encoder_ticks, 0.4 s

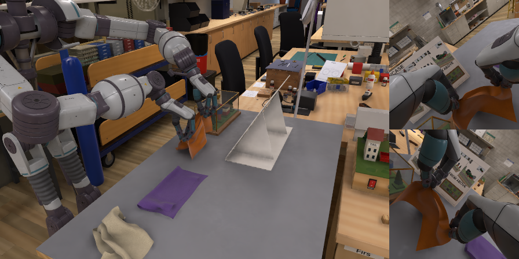R joints 74 17 -89 100 31 -78 76, 629 160 946, 0 0 -100, 98 20 0, 0, tips 22 46 154, 31 63 155, 6 61 153. L joints 70 65 -78 111 51 -53 44, 658 304 997, 0 0 -100, -98 19 0, 0, tips 20 -45 154, 28 -64 155, 5 -65 155. Torso joints 567. Base. Camera 1164 -799 1506, -41 80 -44, 90 44 -3
2886,2242,1040,3188,2405,1161,2910,0,22,46,154,31,63,155,6,61,153,2850,2792,1166,3308,2625,1441,2546,0,20,-45,154,28,-64,155,5,-65,155,567,0,0,2048

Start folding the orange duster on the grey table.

2910,2255,1053,3194,2439,1162,2886,0,24,72,144,29,46,148,7,57,152,2849,2792,1166,3309,2625,1441,2546,0,23,-67,147,28,-49,149,6,-58,151,567,0,0,2048
